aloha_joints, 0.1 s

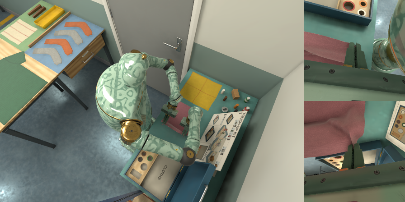R joints 83 25 -98 100 135 -133 70, 375 -164 111, -28 -39 -88, 83 -56 -2, 2. L joints 55 24 -82 115 101 -71 -24, 244 -71 106, -40 -60 -70, -83 55 0, 2. Torso joints 353. Base. Camera 216 -474 1288, -5 44 -90, 100 -1 -6
[0.958, 0.410, -1.439, 2.001, 1.763, -1.238, -0.421, 0.02, 1.441, 0.444, -1.719, 1.747, 2.356, -2.314, 1.215, 0.02, 0.353, 0.000, 0.000, 0.000]

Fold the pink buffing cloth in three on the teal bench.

[0.941, 0.446, -1.416, 1.991, 1.818, -1.229, -0.499, 0.00, 1.461, 0.384, -1.748, 1.680, 2.393, -2.331, 1.223, 0.00, 0.353, 0.000, 0.000, 0.000]
